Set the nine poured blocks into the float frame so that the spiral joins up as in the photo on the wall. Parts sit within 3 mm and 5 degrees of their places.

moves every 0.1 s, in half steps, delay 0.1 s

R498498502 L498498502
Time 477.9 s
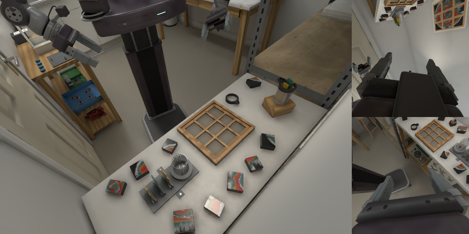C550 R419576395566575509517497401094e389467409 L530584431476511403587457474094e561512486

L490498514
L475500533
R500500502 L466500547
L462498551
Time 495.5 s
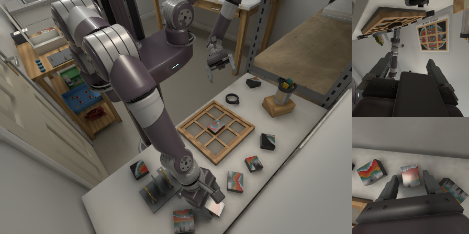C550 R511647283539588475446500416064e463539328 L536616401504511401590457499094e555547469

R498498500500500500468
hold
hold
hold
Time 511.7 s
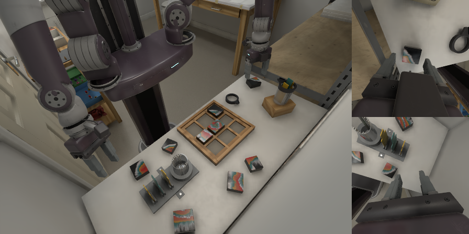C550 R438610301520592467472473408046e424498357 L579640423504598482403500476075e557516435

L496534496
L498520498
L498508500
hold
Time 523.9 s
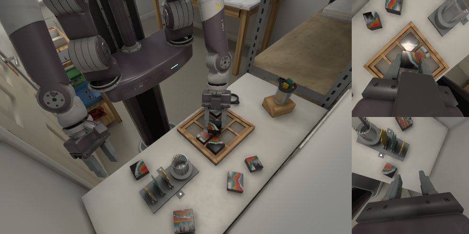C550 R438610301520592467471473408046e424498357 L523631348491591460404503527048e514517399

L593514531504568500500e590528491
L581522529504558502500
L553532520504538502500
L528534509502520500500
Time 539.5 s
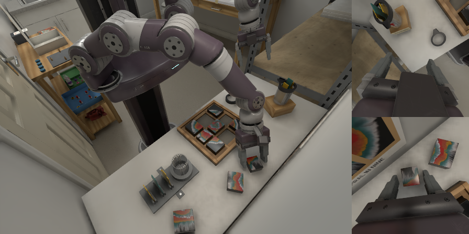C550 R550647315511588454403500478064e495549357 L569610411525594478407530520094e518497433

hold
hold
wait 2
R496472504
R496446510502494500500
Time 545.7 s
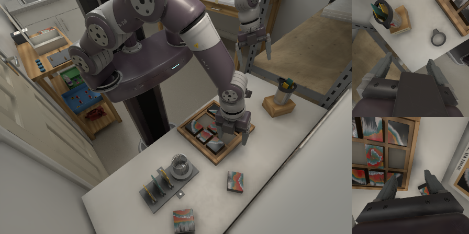C550 R533632329508599491588488454071e485524352 L569610410526594478407530520094e518497433

R490508382461474531500
R493520416473484521500
R494530450482490513500
R495524478
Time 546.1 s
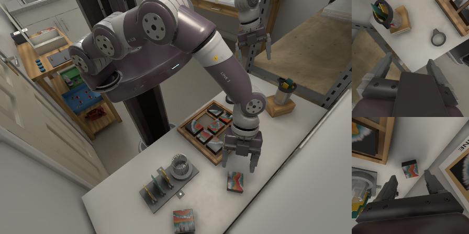C550 R532634305493594466597498474071e489534347 L569610410526594478407530520094e518497433

R496510492
hold
hold
R490520494500500502500
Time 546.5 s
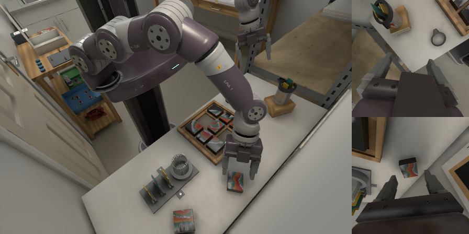C550 R531638302491592462597500476071e490538346 L569610411525594478407530520094e518497433

R484538487502498504500
R486542486
R492534490500500500500
R496522498
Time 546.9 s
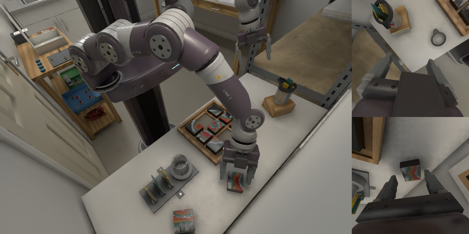C550 R529644300490592463597502477071e491543344 L569610410525594478407530520094e518497433

R498508500
hold
hold
R498500500500500500468
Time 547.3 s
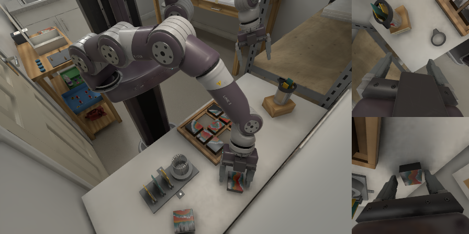C550 R529647300490592463597502477071e491545344 L569610411525594478407530520094e518497433

hold
hold
hold
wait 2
R496472502
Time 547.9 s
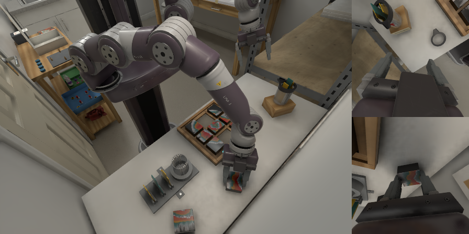C550 R529647300489592463597502477048e491545344 L569610410525594478407530520094e518497433

R498448506500496498500
R503444516500474492500
R505456528502448488500
R505466536500432486500
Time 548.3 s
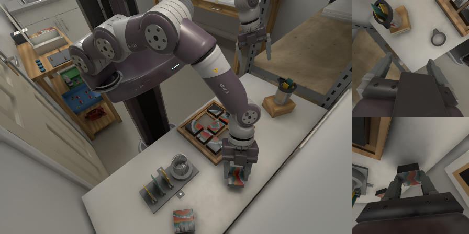C550 R530639302498592462599498489048e489537345 L569610410525594478407530520094e518497433

R505472542498424488500
R506478546494422492500
R506484550492422494500
R502490552490422496500
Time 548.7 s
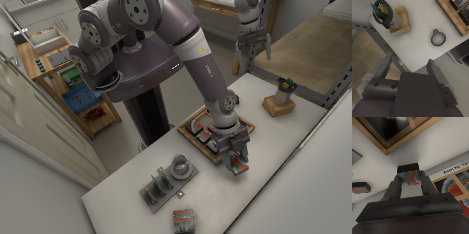C550 R532633310525590465590491543048e483525348 L569610410525594478407530520094e518497433

R498494552488422500500
R496496550488422502500
R498498548488422504500
R498498548486422506500
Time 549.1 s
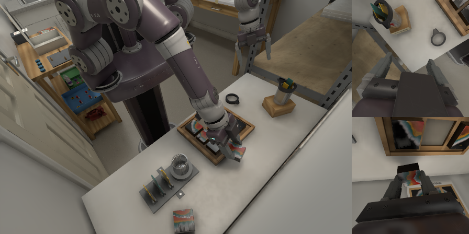C550 R532632321542588477552497585048e473525352 L569610411525594478407530520094e518497433

R496500548488422508500e476510509
R496500550490422510500
R494504552494422510500
R494506554498422510500
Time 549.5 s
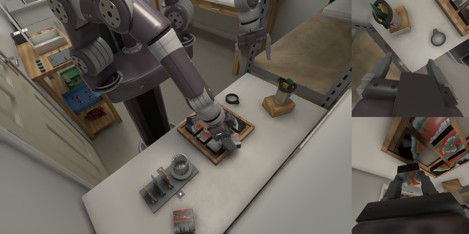C550 R532633332544590496498506600048e468527354 L569610410525594478407530520094e518497433

R492510554502424510500
R494514548504432508500
R493518540506442506500
R495524528506460504500
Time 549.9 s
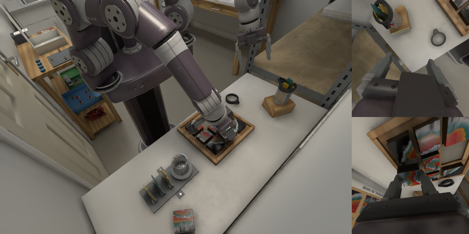C550 R531635342535592518448503585048e470529353 L569610410525594478407530520094e518497433

R497526516504478502500
R496518508
R496504502500498500500
hold
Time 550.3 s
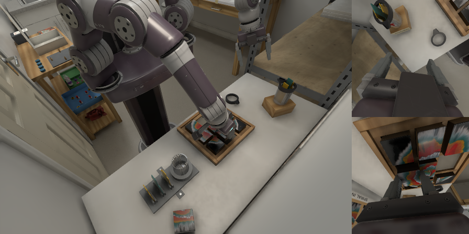C550 R530640345530592525436500576048e473534351 L569610410525594478407530520094e518497433

hold
R508500496500502500500
R518502491
R514504494
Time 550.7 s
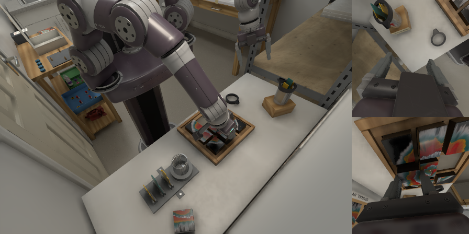C550 R531640345530592525436500577048e474534351 L569610410525594478407530520094e518497433

R504506498
R498508500
R498508500
R498504500
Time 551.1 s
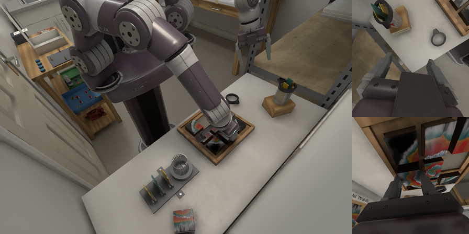C550 R533642344530592525436500577048e475536350 L569610411525594478407530520094e518497433

hold
hold
hold
R496498500498500498500
R496500502
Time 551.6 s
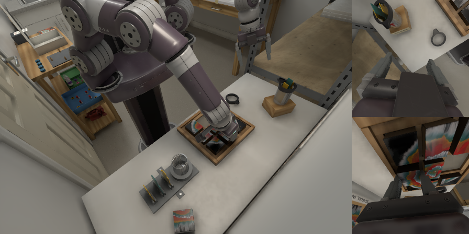C550 R533642344530592525436500577048e476537350 L569610410525594478407530520094e518497433

R496504502500500498500
R498508500
R498510498
R500508500
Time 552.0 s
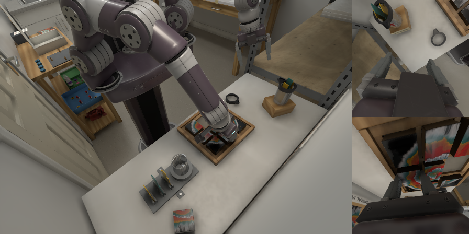C550 R533644344531592525436501577048e476537350 L569610410525594478407530520094e518497433

R498506500
hold
hold
hold
R498500500500500500510
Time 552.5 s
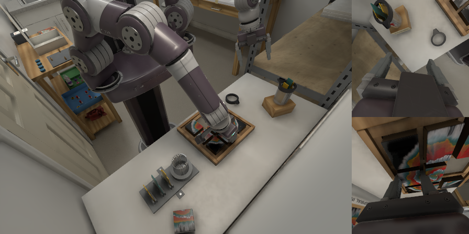C550 R533645344531592525436501577048e476539350 L569610411525594478407530520094e518497433

R498500500500500500503
hold
R498498500
hold
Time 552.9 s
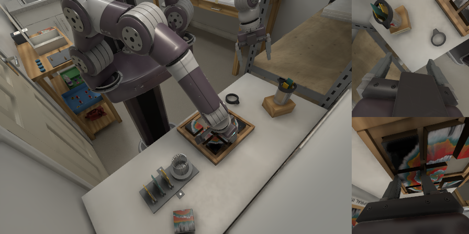C550 R533645344531592525436501577051e476539350 L569610410525594478407530520094e518497433

hold
hold
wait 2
R498482500
R496462496
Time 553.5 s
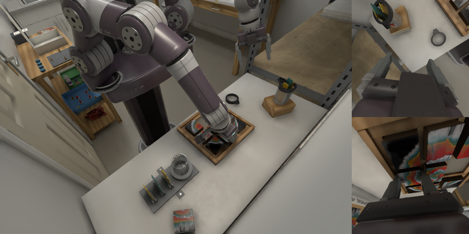C550 R533645344531592525436501577051e476539350 L569610410525594478407530520094e518497433

R491446478498504500500
R486442454498510502527
R475452419500516504500
R464472391500520504500
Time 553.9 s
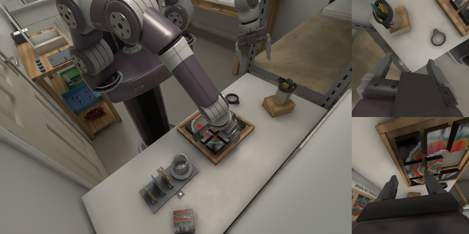C550 R531634338531592522440501580078e473531349 L569610411525594478407530520094e518497433

R452488378498524504500
R444496376498528506500
R436498378498530504500
R428500384498530504500e460510449
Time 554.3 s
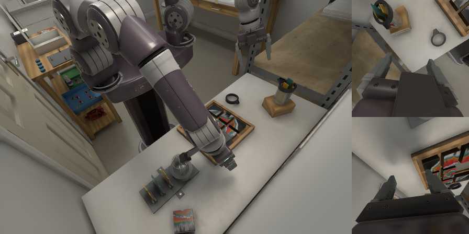C550 R522632312532593517455499589078e467530338 L569610410525594478407530520094e518497433

R420500391496528504500e454510453
R414500395496528504500e453508456
R407500401498528504500e451506458
R403502407498528502500e449508460
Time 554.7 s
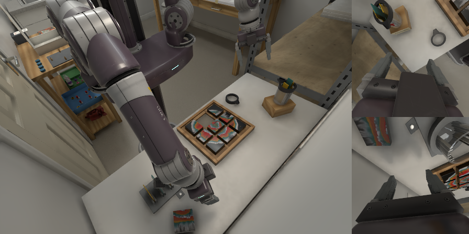C550 R506632290533594509474500597078e458532328 L569610410526594478407530520094e518497433

R407508423498522502500e453512464
R420516439498518502500e459516469
R445526460498512502500e473522477
R467532479e487524482
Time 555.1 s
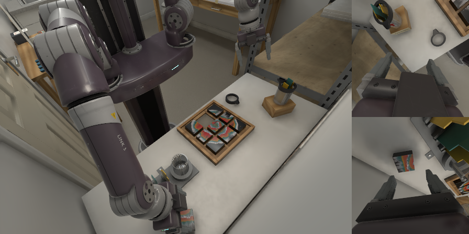C550 R488634274533594504489500599078e448534321 L568610410526594478407530520094e518497433

R486522492498502500500e496516490
R496506498498502500500e498506498
Re500500500
hold
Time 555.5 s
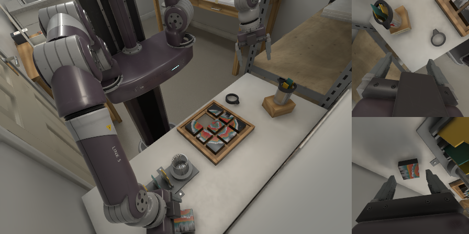C550 R485638272533594503491500600078e447537318 L568610410526594478407530520094e518497433

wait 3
R500498502
hold
R500498502
hold
hold
R506518498
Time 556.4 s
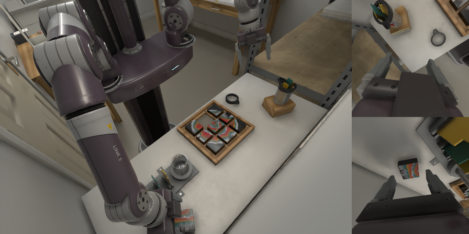C550 R486638273533595502491501600078e447537318 L568610410526594478407530520094e518497433

R512534494
R512540496
R506532500
R502520502 L498498502
